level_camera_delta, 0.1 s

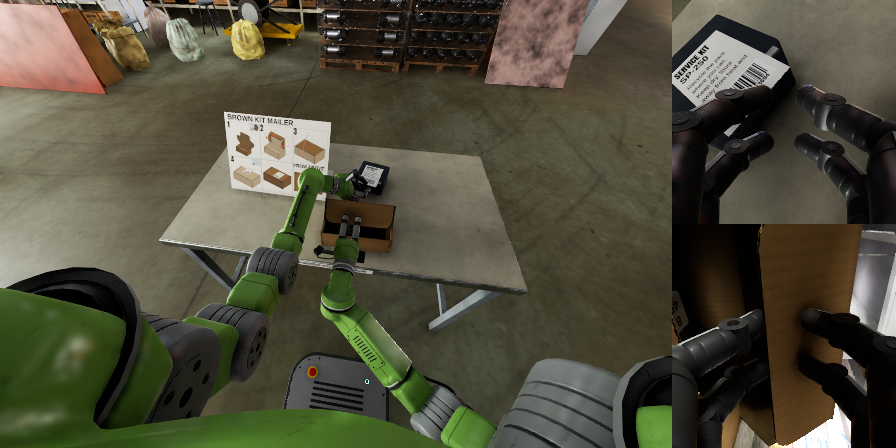R 50 564 417, 18 5 98, 1 -100 5, 19, tips 19 -16 146, 18 19 146, -18 18 147, -18 -16 147. L 104 624 624, 72 54 43, 30 31 -90, 14, tips 19 15 147, 18 -15 146, -18 -15 147, -18 16 147. Base. Camera 708, 0 81 59, 100 0 0

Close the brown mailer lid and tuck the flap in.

R502511505482501503529t500479499i500516499m500518498r500479498 L499506497500499500501t500500500i500500500m500500500r500507501 B500500500
